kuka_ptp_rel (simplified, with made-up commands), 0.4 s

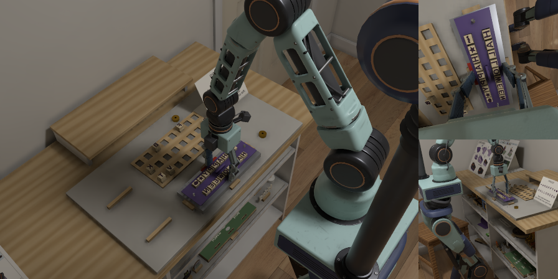R joints -8 31 -6 131 10 18 83, 384 15 55, 0 0 -100, -100 0 0, 77. Torso joints 392. Base. Camera -126 626 1095, 44 -49 -76, -76 -65 -2

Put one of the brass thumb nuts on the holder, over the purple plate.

PTP_REL {A1 -0.15, A2 -0.31, A3 -0.14, A4 0.03, A5 -0.04, A6 0.28, A7 0.06}
GRIP(76.8)
